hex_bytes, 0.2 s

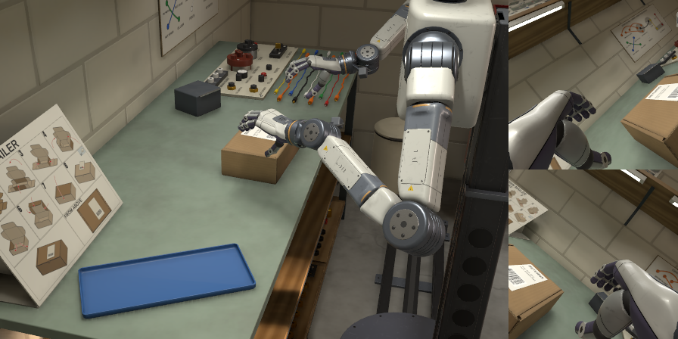R 145 694 1840, -64 77 -2, -77 -64 -2, 67, tips 15 6 124, 21 88 126, 4 88 125, -13 89 122, -27 87 110. L 22 694 1465, -46 77 45, 54 64 -54, 67, tips 15 -5 125, 21 -87 125, 4 -88 125, -13 -89 121, -27 -90 109. Base. Camera 1704, 1 47 88, 100 -1 0

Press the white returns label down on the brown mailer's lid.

done
